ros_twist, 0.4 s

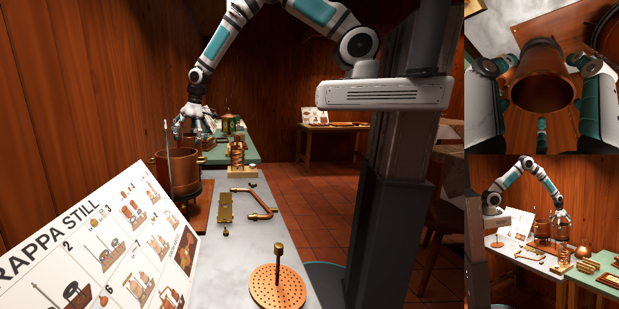R 682 37 261, 24 2 -97, 75 63 20, 130, tips 0 -73 146, 70 -23 147, 43 59 147, -43 59 147, -69 -22 147. Base. Camera 189 844 425, 33 -91 -26, -94 -34 -2

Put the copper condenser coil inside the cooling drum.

twist: {linear: {x: -0.003, y: 0.001, z: 0.100}, angular: {x: 0.00, y: 0.00, z: 0.00}}
gripper: {position: 0.131}
thumb: {thumb_x: 0.000, thumb_y: 0.000, thumb_z: 0.000}
index: {index_x: 0.000, index_y: 0.000, index_z: 0.000}
middle: {middle_x: 0.000, middle_y: 0.000, middle_z: 0.000}
ring: {ring_x: 0.000, ring_y: 0.000, ring_z: 0.000}
little: {little_x: 0.000, little_y: 0.000, little_z: 0.000}
cmd_vel: {linear: {x: 0.000, y: 0.000}, angular: {z: 0.000}}
